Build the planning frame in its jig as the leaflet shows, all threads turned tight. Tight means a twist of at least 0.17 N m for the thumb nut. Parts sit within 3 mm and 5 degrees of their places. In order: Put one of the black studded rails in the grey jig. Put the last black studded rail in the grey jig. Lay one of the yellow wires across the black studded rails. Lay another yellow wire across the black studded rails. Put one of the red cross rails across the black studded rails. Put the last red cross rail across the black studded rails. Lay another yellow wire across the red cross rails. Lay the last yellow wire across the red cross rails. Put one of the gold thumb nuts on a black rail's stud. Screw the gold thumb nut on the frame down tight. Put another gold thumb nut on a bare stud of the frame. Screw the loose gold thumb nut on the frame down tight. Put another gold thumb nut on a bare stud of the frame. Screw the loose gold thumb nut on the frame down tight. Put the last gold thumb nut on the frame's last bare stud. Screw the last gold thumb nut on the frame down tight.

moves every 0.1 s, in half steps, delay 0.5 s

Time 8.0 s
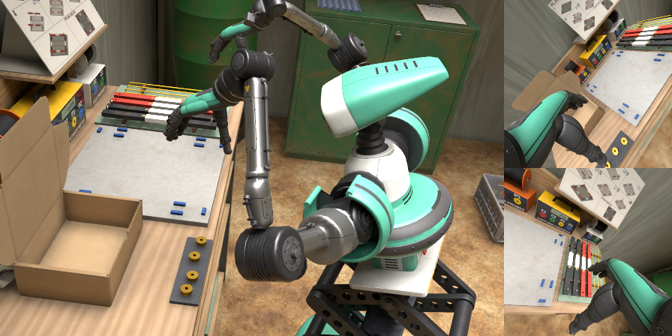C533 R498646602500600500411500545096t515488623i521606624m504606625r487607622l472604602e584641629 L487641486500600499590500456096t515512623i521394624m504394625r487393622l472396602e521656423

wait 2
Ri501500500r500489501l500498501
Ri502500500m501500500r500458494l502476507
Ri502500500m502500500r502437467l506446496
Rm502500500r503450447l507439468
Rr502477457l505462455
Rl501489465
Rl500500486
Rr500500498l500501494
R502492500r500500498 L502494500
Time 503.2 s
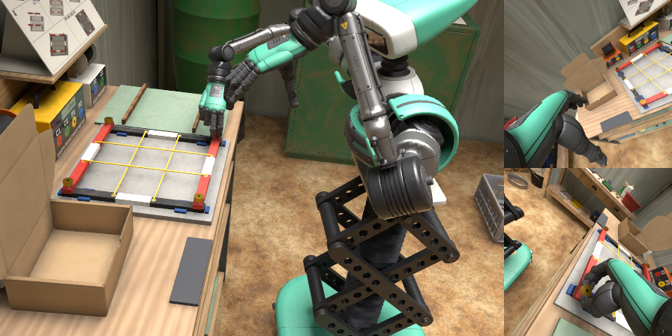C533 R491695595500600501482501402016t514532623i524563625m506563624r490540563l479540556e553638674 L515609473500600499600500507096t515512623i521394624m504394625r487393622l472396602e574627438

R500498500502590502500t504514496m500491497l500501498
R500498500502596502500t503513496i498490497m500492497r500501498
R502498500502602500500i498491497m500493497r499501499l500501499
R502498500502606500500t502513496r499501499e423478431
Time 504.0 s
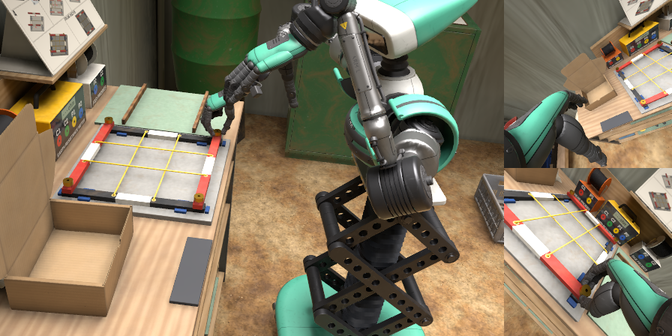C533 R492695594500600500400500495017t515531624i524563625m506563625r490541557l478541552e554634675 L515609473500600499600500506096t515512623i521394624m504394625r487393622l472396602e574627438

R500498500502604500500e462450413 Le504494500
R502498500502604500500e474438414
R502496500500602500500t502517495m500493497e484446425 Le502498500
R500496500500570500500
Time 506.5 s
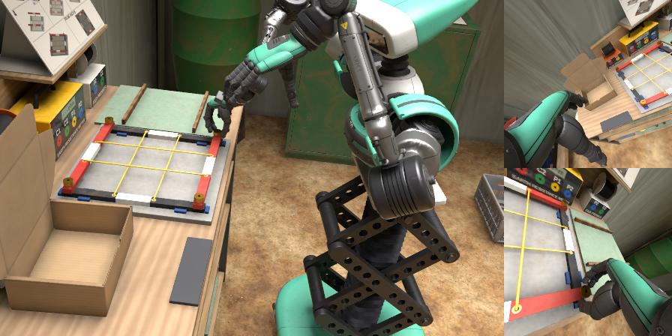C533 R492695594500600500421499562030t515524624i524569626m506569625r490539563l478540557e540615653 L515609473500600499600500506096t515512623i521394624m504394625r487393622l472396602e575627438

R498500502498418500500r500500501
R496500502498424500500
R496500502500424498500e494518502
R496500502500424498500e486536495
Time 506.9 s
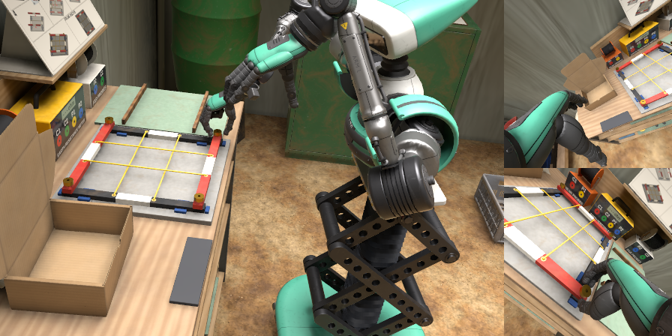C533 R492695594500600501401500487030t515524624i524569626m506569625r490540565l478540559e554625672 L515609473500600499600500506096t515512623i521394624m504394625r487393622l472396602e575627438

R498500500500420500500e475550492
R500500502500408500500
R500500500498416500500
R498496498498452500500
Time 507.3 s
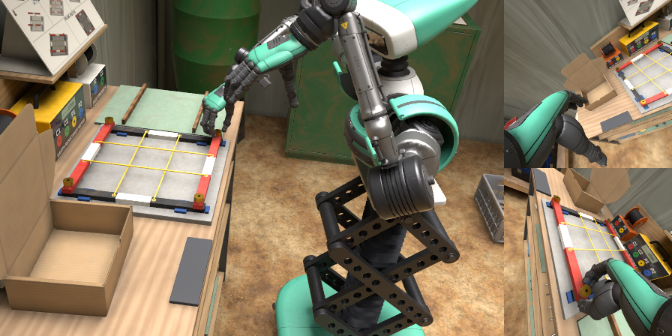C533 R492694595499600501429500430030t515524624i524569626m506569625r490540566l479539560e560630677 L515609473500600499600500506096t515512623i521394624m504394625r487393622l472396602e575627438

hold
R502498500500498500500
hold
hold
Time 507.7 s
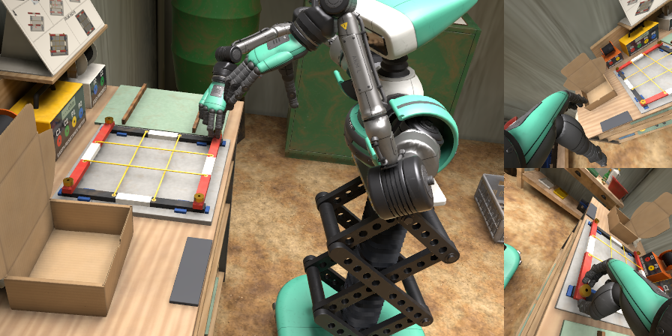C533 R492695595499600501482501402030t515524624i524569626m506569625r490540566l479539560e554638675 L515609473500600499600500507096t515512623i521394624m504394625r487393622l472396602e574627438

R498502500500502500500t500505500i500494500m500496500
R500502500500506500500
R502500500500510500500t500505500i500494500m500496501
R502498500500520500500t500504500i500498499m500496500
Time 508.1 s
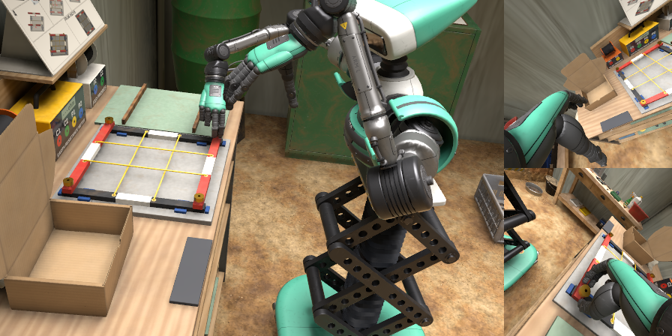C533 R491694595499600500503500400030t515524624i524569626m506569625r490540566l479539560e551639673 L515609473500600499600500506096t515512623i521394624m504394625r487393622l472396602e574627438

R500498502500550500500t501508498i499494498m500497499r500500499l500500499
R500500502502578500500t503520493i498489496m499492496r500500497l500500497
R502498500500588500500t504525490i498486495m499490495
R502498500498586500500t503521492m500491496r500500497l501500497e527486514
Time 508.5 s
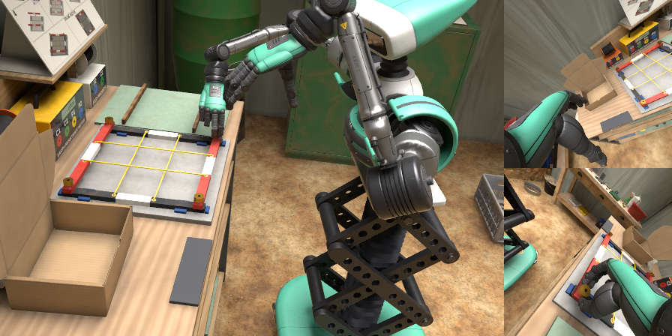C533 R491695595499600500502500400023t515528624i524565626m506566625r490540566l479539560e551639673 L515609473500600499600500506096t515512623i521394624m504394625r487393622l472396602e574627438

R502498498500584500500t504521492i498485495m500491496r500500497l501501497
R502498498502584500500r500500497
R502498498500586502500t504520493i497486496m499491497r500500497l500500498
R500498498500594502500t505518494i497488496m500492497r500500497l500500498
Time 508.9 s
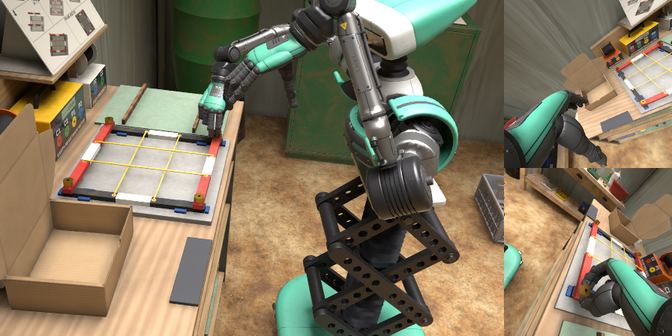C533 R491695595500600501467501406017t514532624i524564625m506563625r490540565l479539559e557638677 L515609473500600499600500506096t515512623i521394624m504394625r487393622l472396602e574627438

R500498498500602500500t505517495i497488497m500493498l500500498
R500498498500608500500t504515495i498490497m500495498r500501498l500501498
R500498498502608500500t504513496i498491497m500496498e418484426
R498498498502608500500t504511497i498492498m500497499l500501499
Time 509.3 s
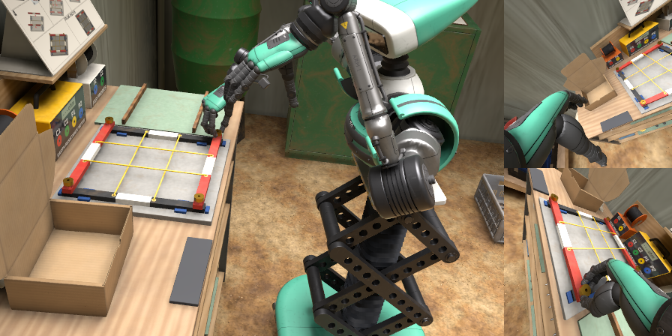C533 R492695595500600500418500443015t513533624i525563625m506563624r490540561l479540555e560636678 L515609473500600499600500506096t515512623i521394624m504394625r487393622l472396602e575627438

R498498498502610498500t504510497i498493498m500498499r499501499l500501499e427496413
R500498498502610498500e439480410
R500498498502608498500t504510497r499501499l500501499e453452407
R500498498502608498500r500502499e465440406
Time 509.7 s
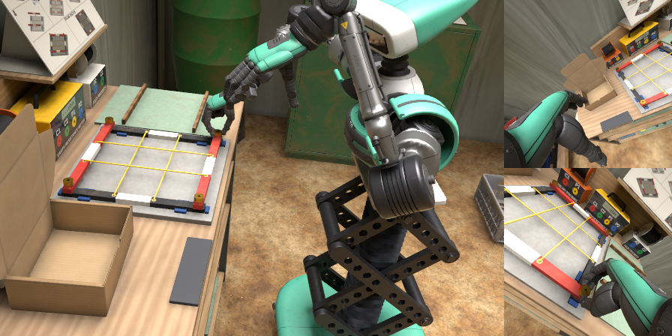C533 R492695594499600499401500514016t514531624i524563626m506562625r491540558l479540553e549635671 L515609473500600499600500506096t515512623i521394624m504394625r487393622l472396602e575627438

R500498498502608498500t504513497i499492498m500497499e478440413 Le500500500
R500496498502582498500t504514496i499491497m500496499e489456437
R500496500500538498500t504515495
R500498500500510498500t504514496
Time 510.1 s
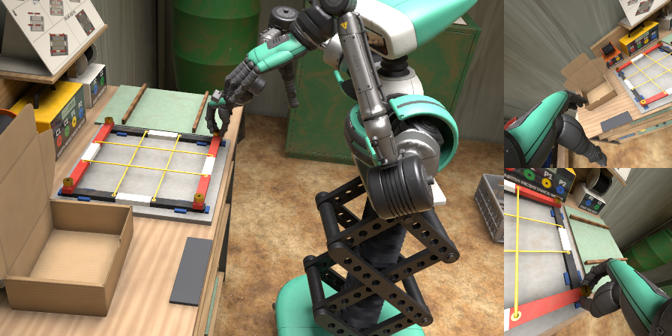C533 R492695594499600499441500581017t514531624i524563626m506563625r490541557l478541551e534632654 L515609473500600499600500506096t515512623i521394624m504394625r487393622l472396602e575627438

Rt504512496
Rt504511497i498492498m500497499
Rt502506499i499496499m500499499
R500496500500498500500t499500500i501500500m500501500
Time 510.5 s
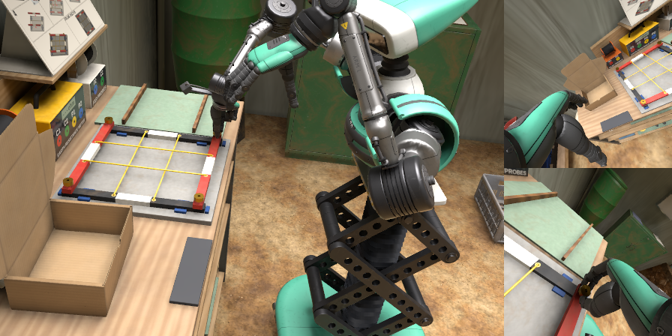C533 R491695594499600500510500600017t514531624i524563626m506563625r490543556l478542551e529620637 L515609473500600499600500506096t515512623i521394624m504394625r487393622l472396602e575627438

R500498500500494500500t500499500i500501500
R500498500500492500500t500499500i500502500m500502500
R502498500500484498500t500498500m500502500
R502500500500472498500t500497500i500503500m500503500
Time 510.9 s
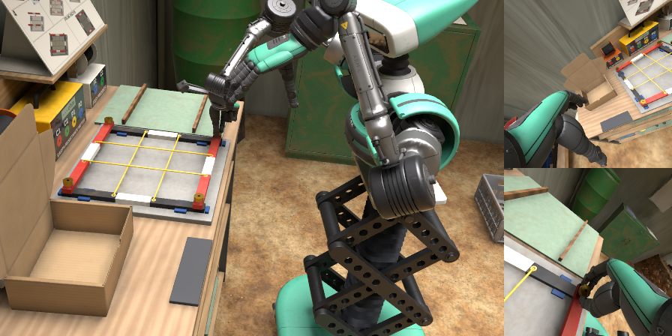C533 R491695594499600500514500599017t514531624i524563626m506562625r490543556l478542551e529620636 L515609473500600499600500506096t515512623i521394624m504394625r487393622l472396602e575626438

R500500500500446500500t501496500i500505500m500504500r500499502l500499501e513482519
R502500502500416500500r500498506l501498505
R502498502500398500500t501498500i499502499r500499504l500498504
R502498502498394500500m500501500r500499503l501498506e541486567
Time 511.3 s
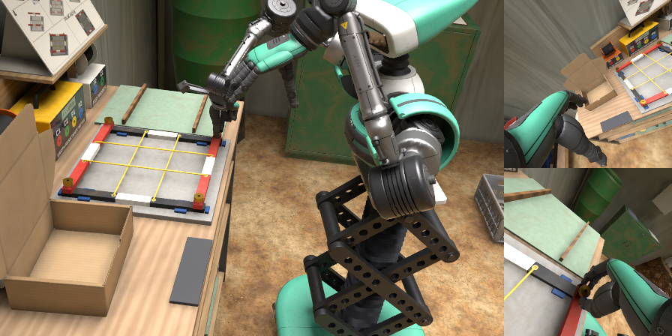C533 R491695594499600500510500599020t514529624i525564626m507564625r490543556l478542551e529620637 L515609473500600499600500506096t515512623i521394624m504394625r487393622l472396602e575626438

R502498502500394500500r500498504
R502500500500394500500l501500504
R500500500500394500500l500500502e563538598
R500500502498392500500r500500502e571564599
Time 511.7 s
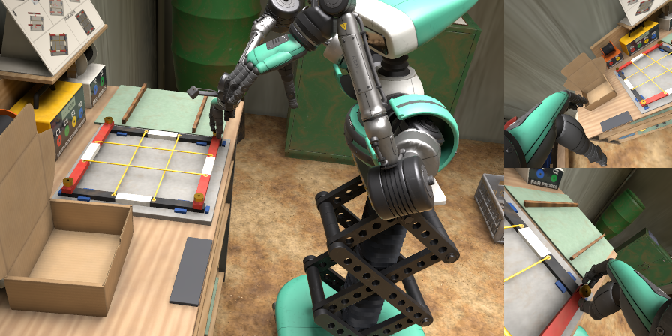C533 R491695594500600501470499596028t514525624i525569626m507568625r490542558l478541552e532617641 L515609473500600499600500506096t515512623i521394624m504394625r487393622l472396602e575627438

R500500504498398500500r500501501
R498500506498406500500r500501501
R498500504498412500500
R498500502498418500500
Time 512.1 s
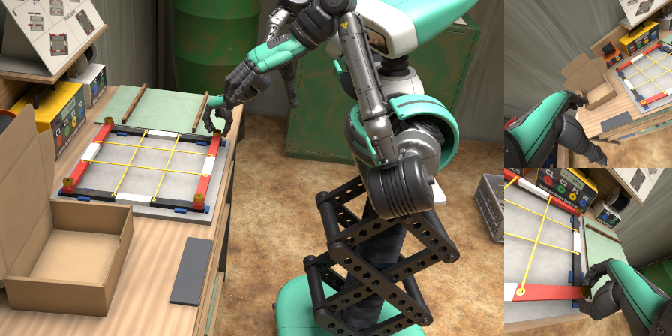C533 R492695594500600501411500545029t515525624i524569625m507569625r490539564l479539558e542616658 L515609473500600499600500506096t515512623i521394624m504394625r487393622l472396602e575627438

R498500500498422500500
R496500502500424500500e498520506
R496500502500424500500e488536497
R498500502500422498500e475540490
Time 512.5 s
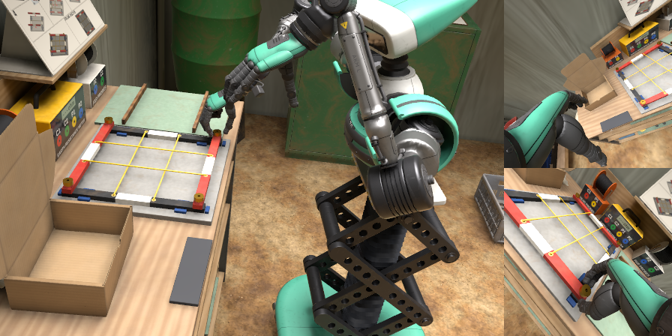C533 R492695595500600501404500471029t515525624i524569625m507569625r490540565l478539559e556627674 L515609473500600499600500506096t515512623i521394624m504394625r487393622l472396602e575627438

R498500502500410498500e460542479
R498498498498404500500
R500500498498436500500
R500498498
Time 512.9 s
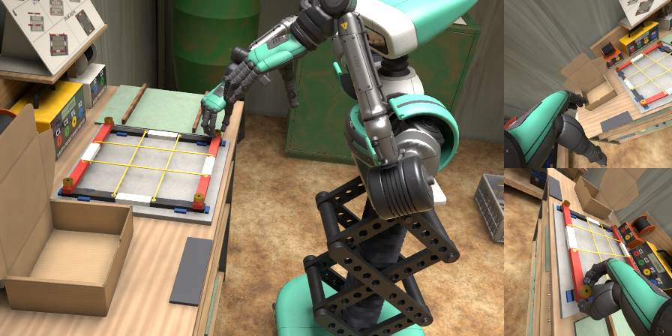C533 R491694595499600501438500422029t515525624i524569625m507569625r490540566l478539559e560631677 L515609473500600499600500506096t515512623i521394624m504394625r487393622l472396602e575627438

hold
R502500502500500500500
hold
hold
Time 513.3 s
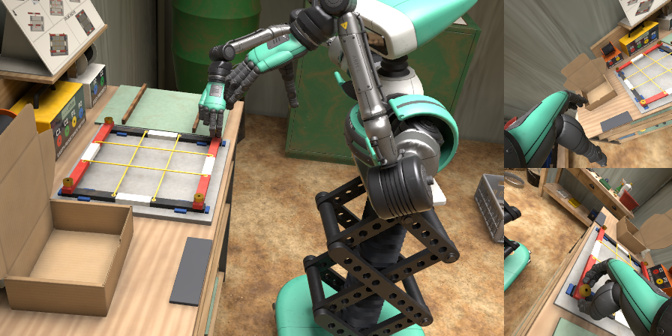C533 R491695595500600500497500400029t515525624i524569625m507569625r490540566l478539559e552639673 L515609473500600499600500506096t515512623i521394624m504394625r487393622l472396602e574627438

R500500500500502500500t500502500i500499500m500498500
R502500500500506500500t500505500i500496500m500496500
R502500500500510500500m500496500
R500500500500520500500t500504500i500497500m500496500
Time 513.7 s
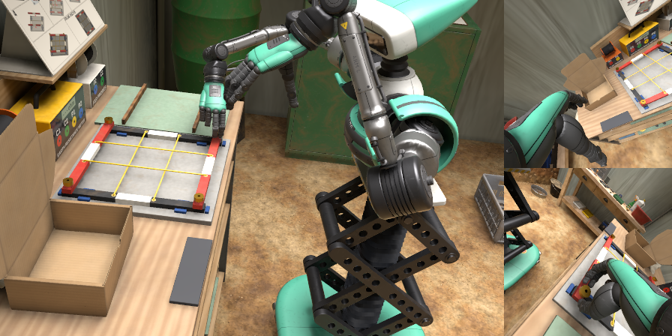C533 R491694595499600500508500400029t515525624i524569625m507569625r490540566l478539559e550639672 L515609473500600499600500506096t515512623i521394624m504394625r487393622l472396602e574627438

R500500500500552500500t500503500i500496500m500496500
R502500500502582500500e544484529
R504498500500590500500t502511497i499496499m499495498
R502496500498586502500t504525490i498490496m499488494r500500497l501501498
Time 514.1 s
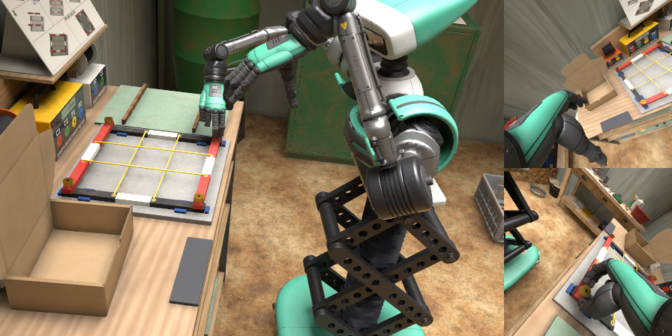C533 R491695595499600500506500400026t515526624i524568625m507567625r490540566l478539559e551639672 L515609473500600499600500506096t515512623i521394624m504394625r487393622l472396602e574627438

R502500500500584500500t504530487i498487495m499484492
R502500500502584500500t503525490i498488496m500485493r500500497l501500497
R500498500500586502500t503525490i498487496m499484493r500500497l500500498
R500498498500594502500t503523491i498488497l500500498
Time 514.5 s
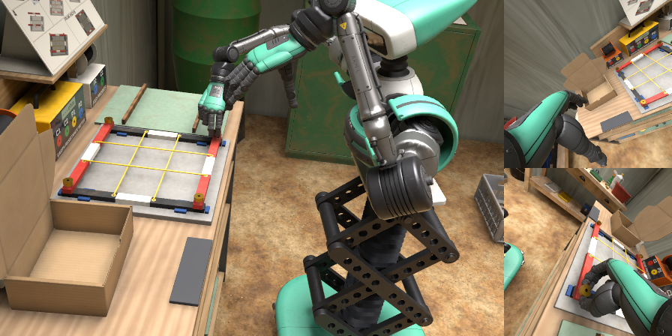C533 R491695595500600501469501405020t514530624i524564625m507564626r490540566l478539559e556638676 L515609473500600499600500506096t515512623i521394624m504394625r487393622l472396602e575627438

R500498498500602500500t502522491i498489496m499486494r500500497l500500498
R500498498500608500500t502520493i498490497m501488495r500500497l501501498e426482441
R500498500502608500500t502517494i498491497m501490496l501501498
R500498500502608500500t501516494i499492497m501491496r500501498l500501498
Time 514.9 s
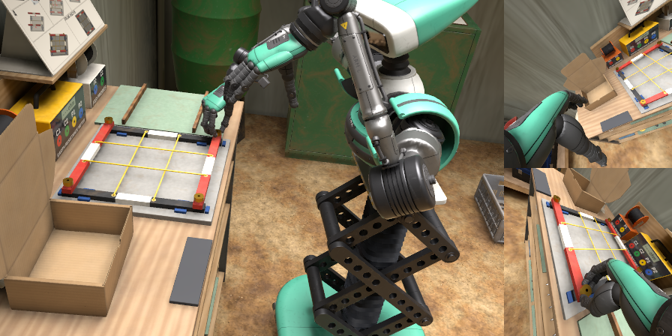C533 R492695595500600500419500441015t515534623i524563625m506564625r490540563l479540557e560636678 L515609473500600499600500506096t515512623i521394624m504394625r487393622l472396602e575626438

R500498500502610500500t501515495i499493498m500492497r500501498l500500498e427496413
R500500498502608498500t501515495l500500498e439474410
R500498498500608498500r499501499l500501498e453450407
R502498500500608500500e470434414
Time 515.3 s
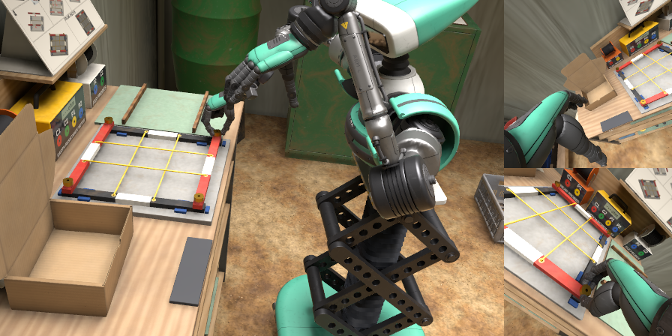C533 R492695594500600499401500511015t515533624i524563625m505563625r490540560l479540554e549635671 L515609473500600499600500506096t515512623i521394624m504394625r487393622l472396602e575627438

R502498500502606500500m500491496r499501499e480438417 Le500502500
R500498500502576500500e490460443
R502498502500532500500
R502498502
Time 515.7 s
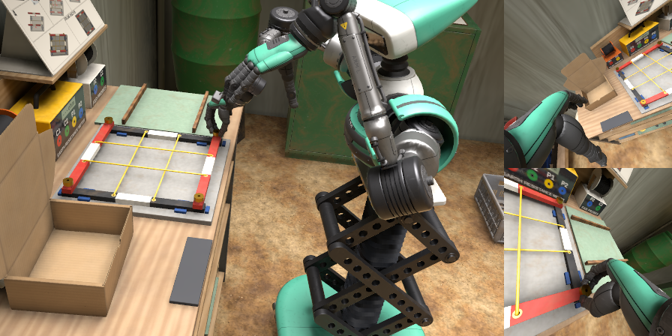C533 R492695594500600500440500580016t515532624i524563625m506563625r491541557l479540552e534632653 L515609473500600499600500506096t515512623i521394624m504394625r487393622l472396602e575627438

R502498502
Rm500492497r500501500
Rt501507498i499497499m500496499
R502498502500496500500t500499500i500501500m500501500r500499500
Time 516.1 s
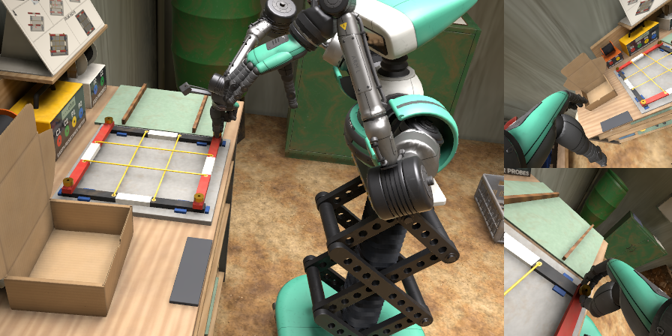C533 R491695594500600501507499600016t515532624i524563625m506563625r490542556l478542551e529620637 L515609472500600499600500507096t515512623i521394624m504394625r487393622l472396602e575627438

R502498502500494500500t500499500r500499500
R502498500500492500500t500499500i500502500m500502500
R500498500500482500500t500499500i500502500m500502500
R500500500500470500500t500497500i500504500m500504500
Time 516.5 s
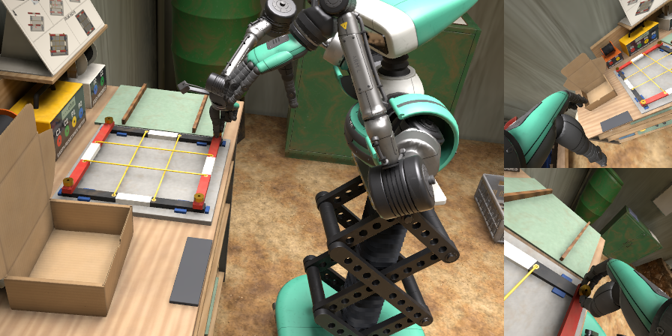C533 R491695594500600500510500599016t515532624i524563625m506563625r490542556l478542551e529620637 L515609473500600499600500506096t515512623i521394624m504394625r487393622l472396602e575627438

R502500500500444500500t500496500i500503500e516480523
R502500502500414500500
R500498502500396500500m500501500r500499502l500499501
R502498502500392500500t500499500m500501500r500499506l500498505e543490573
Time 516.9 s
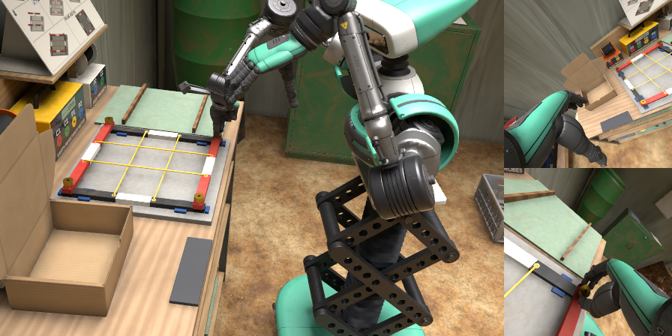C533 R492695594500600500506500600020t515530624i524565625m506564625r490541556l478542551e530620637 L515609473500600499600500506096t515512623i521394624m504394625r487393622l472396602e575627438

R502498502500392500500t500499500i499501500r500499505l500499504
R502500500498392500500l501499506
R500500500498392500500r500500502e567540593
R500500502500394500500r500500502l501499504e569562589
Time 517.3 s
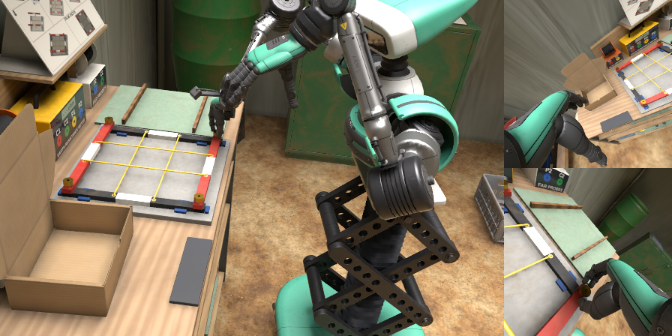C533 R491695594500600500465500594027t515526624i524568625m506568625r490541556l478542551e533617643 L515609473500600499600500506096t515512623i521394624m504394625r487393622l472396602e575627438

R500500504500398500500r500500502l500500502
R498500504498404500500r500500502
R498498502498412500500r500500502
R498498502498418500500r500500502
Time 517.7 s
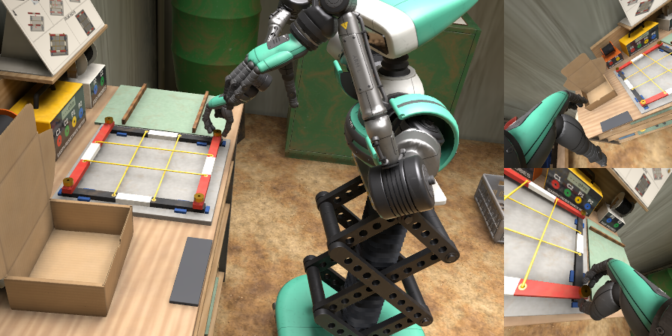C533 R492695594500600500408500539029t515525624i524569625m506569625r490540561l478540556e544617660 L515609473500600499600500506096t515512623i521394624m504394625r487393622l472396602e575627438

R496500502498422500500
R496500502498422500500e494526500 Le500500500
R496500502498422498500e484542495
R498500502500418498500
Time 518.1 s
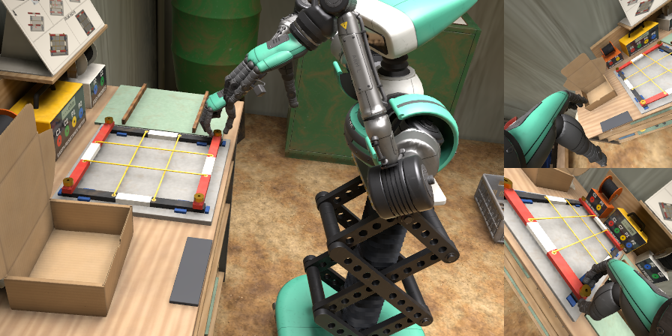C533 R492695594500600501407500464029t515525624i523569625m506569625r490540564l478539559e557628675 L515609473500600499600500506096t515512623i521394624m504394625r487393622l472396602e575627438

R500500500500406500500
R500500498498408500500
R498498498498444500500
hold
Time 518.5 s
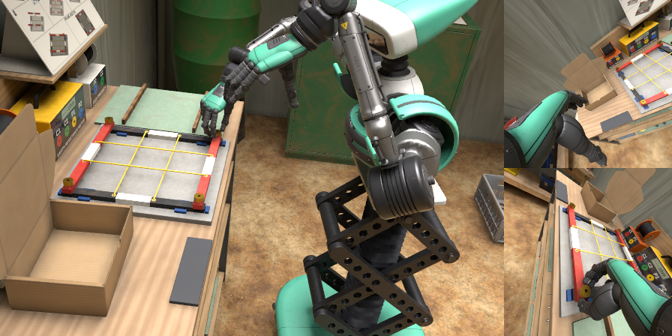C533 R492695595499600501444500417029t515525624i523569625m506569625r490540566l478539559e559632677 L515609473500600499600500506096t515512623i521394624m504394625r487393622l472396602e575627438

hold
hold
hold
R500500500500502500500t500503500i500497500m500496500
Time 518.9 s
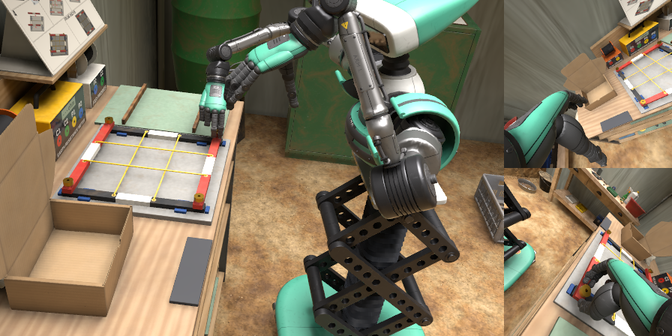C533 R491695595500600500506500400029t515525624i523569625m506569625r490540566l478539559e550637672 L515609473500600499600500506096t515512623i521394624m504394625r487393622l472396602e576626438

R500500500500504500500t500504500i500496500m500495500
R500500500500510500500m500495500
R502500500500522500500t500503500i500496500m500496500
R502500500500554500500t500503500i500496500
